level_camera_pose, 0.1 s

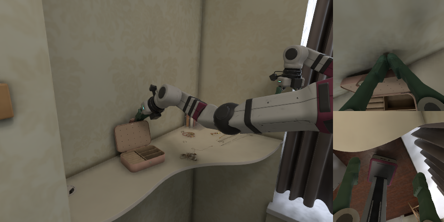R 493 200 811, 0 100 0, 99 0 11, 100. L -109 257 826, -57 58 58, 76 11 64, 0. Camera 402, 0 27 96, 100 -1 0
R623550453500600500599500511100 L473564456443558558576511564000

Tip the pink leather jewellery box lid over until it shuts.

L473564457443559558576511564000
